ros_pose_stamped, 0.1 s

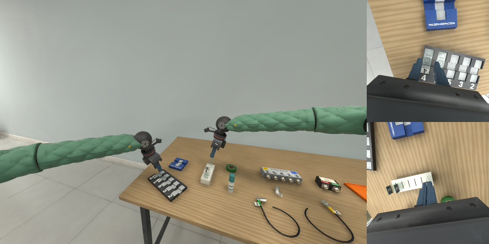R 742 -377 106, 16 19 -97, 77 -64 0, 0. L 774 -52 58, 18 -31 -94, -87 -50 0, 31. Camera 152 -28 495, 93 -26 -26, -27 -96 0
right_pose: {position: {x: 0.7417, y: -0.3771, z: 0.1061}, orientation: {x: -0.898, y: -0.423, z: -0.114, w: 0.052}}
right_gripper: {position: 0.0001}
left_pose: {position: {x: 0.7737, y: -0.0524, z: 0.0576}, orientation: {x: 0.850, y: -0.494, z: 0.156, w: 0.090}}
left_gripper: {position: 0.0311}

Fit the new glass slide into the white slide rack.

right_pose: {position: {x: 0.7425, y: -0.3756, z: 0.1022}, orientation: {x: -0.899, y: -0.423, z: -0.105, w: 0.049}}
right_gripper: {position: 0.0000}
left_pose: {position: {x: 0.7735, y: -0.0525, z: 0.0577}, orientation: {x: 0.850, y: -0.494, z: 0.156, w: 0.090}}
